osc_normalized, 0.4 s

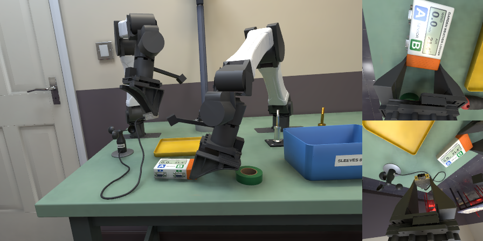R 319 -165 151, 23 -14 -96, 70 72 6, 32. L 430 -44 15, -2 -31 -95, -99 13 -2, 66. Camera 945 -21 264, -97 -9 -22, -8 99 -7

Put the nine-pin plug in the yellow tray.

[-0.019, 0.001, -0.018, 0.000, 0.002, -0.022, 0.41, 0.002, -0.002, -0.007, 0.001, 0.004, 0.002, -1.00]
